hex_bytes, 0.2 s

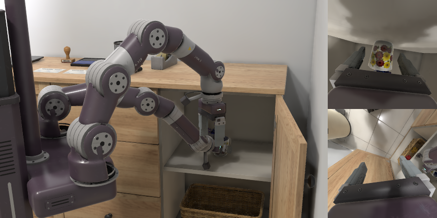R 143 513 1314, 0 100 0, -39 0 92, 94. L 217 716 1705, 45 45 77, -86 0 51, 94. Camera 1191, -1 30 95, 100 2 0

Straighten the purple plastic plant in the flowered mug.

8008008008008008000008817EB69B81B81A81900C
